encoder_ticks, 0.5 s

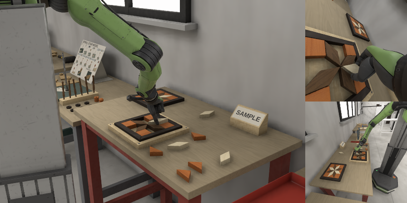R joints -33 47 85 -29 55, 273 -529 49, -7 -20 -98, 91 -41 2, 18, tips 14 24 124, 15 70 125, 7 45 63, -10 44 55. Torso joints 939. Base. Camera -1173 -160 683, 91 -22 -34, -25 -97 -4
1675,2586,3016,1716,2674,18,14,24,124,15,70,125,7,45,63,-10,44,55,939,0,0,2048

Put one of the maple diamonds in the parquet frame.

1675,2586,3015,1717,2674,22,14,20,124,15,74,126,7,45,63,-10,43,56,939,0,0,2048
